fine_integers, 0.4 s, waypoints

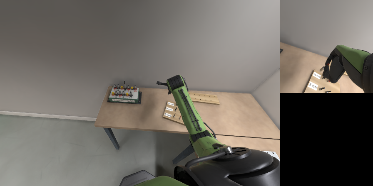R 543 -372 201, 6 -5 -100, 75 -66 8, 0, tips 17 37 106, 19 52 108, 7 44 68, -10 41 60. Base. Head -17 49. Camera 123 -25 755, 63 -19 -75, -30 -96 0
54310,-37235,20128,27968,12611,551,0,1734,3675,10584,1902,5238,10778,685,4395,6756,-1020,4129,6012,0,0,0,-3004,8500

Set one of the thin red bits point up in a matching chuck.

54466,-37106,20117,27962,12541,501,50,1759,3957,10464,1957,5059,10719,678,4393,6742,-1018,4130,6077,6561,655,2085,-2972,8503
